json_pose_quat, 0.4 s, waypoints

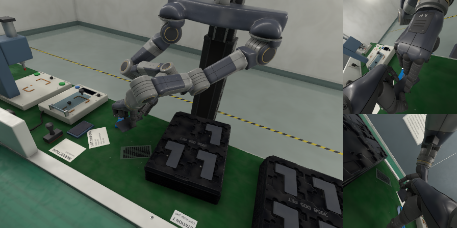R 446 -142 57, 46 -26 -85, 89 17 43, 71, tips 15 -12 123, 16 103 125, 6 44 74, -10 40 66, -22 39 59. L 512 -163 59, 6 -5 -100, 42 91 -1, 19, tips 17 -23 107, 17 -69 108, 6 -45 63, -10 -43 56, -22 -41 51. Camera 992 221 563, -74 -31 -60, -44 89 9
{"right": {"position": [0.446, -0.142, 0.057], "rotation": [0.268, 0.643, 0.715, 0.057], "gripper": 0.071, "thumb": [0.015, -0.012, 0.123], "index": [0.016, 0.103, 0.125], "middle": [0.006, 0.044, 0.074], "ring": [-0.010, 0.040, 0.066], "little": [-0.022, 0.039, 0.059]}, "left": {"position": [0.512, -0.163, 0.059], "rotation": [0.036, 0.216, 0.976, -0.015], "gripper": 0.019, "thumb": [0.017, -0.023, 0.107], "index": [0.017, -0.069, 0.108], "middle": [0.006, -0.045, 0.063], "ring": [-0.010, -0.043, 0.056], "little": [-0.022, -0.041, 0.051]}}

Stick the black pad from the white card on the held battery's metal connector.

{"right": {"position": [0.446, -0.141, 0.054], "gripper": 0.070, "index": [0.016, 0.106, 0.124], "middle": [0.006, 0.043, 0.074]}, "left": {"gripper": 0.004, "thumb": [0.017, -0.030, 0.104], "index": [0.018, -0.061, 0.105], "middle": [0.006, -0.045, 0.064]}}
